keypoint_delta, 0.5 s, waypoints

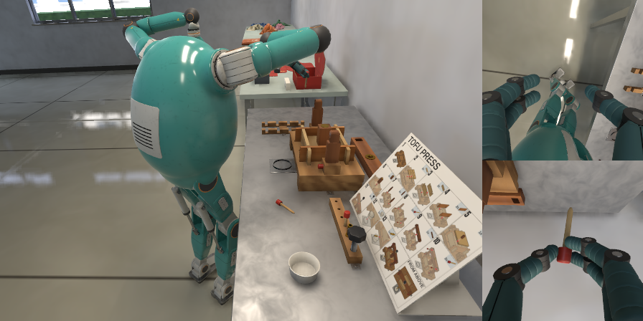R 281 371 1395, 75 66 7, -8 -1 100, 9, tips 0 -13 145, 12 11 145, -12 15 146. L -236 350 1554, 0 100 1, 100 0 4, 56, tips 0 37 146, 12 -36 147, -12 -36 146. Base. Camera 1418, -2 51 86, 100 5 0

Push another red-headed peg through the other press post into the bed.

R478521474500498497489515473t500504499i500499500m500494498 L500500500505500500496500500t500501500i500500500m500500500 B500500500
